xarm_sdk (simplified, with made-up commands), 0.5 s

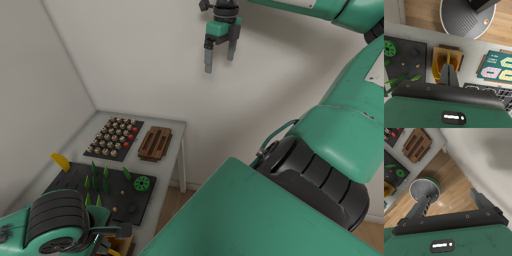R 410 -527 402, 0 0 -100, 0 -100 0, 110. L 330 18 140, -1 1 -100, -53 85 1, 2. Base. Camera 109 -62 653, 47 -52 -71, -74 -67 0
right.set_servo_cartesian([409.9, -527.1, 402.3, -179.9, 0.1, 0.0])
right.set_gripper_position(850)
left.set_servo_cartesian([329.7, 18.4, 140.2, 179.5, -0.2, -148.0])
left.set_gripper_position(14)
base.move(0.0, 0.0, 0.0)

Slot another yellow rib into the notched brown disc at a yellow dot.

right.set_servo_cartesian([409.9, -526.8, 402.4, -180.0, 0.1, 0.0])
left.set_servo_cartesian([337.7, 24.1, 137.4, 179.6, -0.1, -147.9])
left.set_gripper_position(0)
base.move(0.1, 0.0, 0.0)
